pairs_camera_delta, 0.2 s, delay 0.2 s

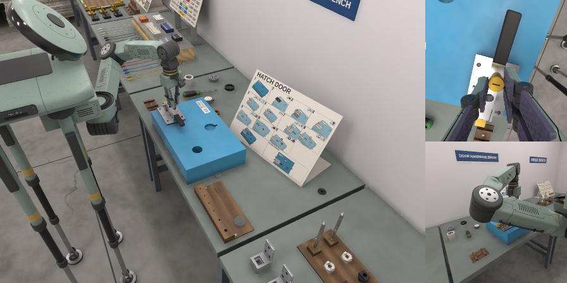R -174 -178 1458, 1 75 67, -75 45 -49, 20. Base. Camera 1042, 0 -74 -67

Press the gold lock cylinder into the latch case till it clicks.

position x=-25 y=-24 z=+41 rotation rx=+0.2 ry=-0.2 rz=+0.2 grip=-8
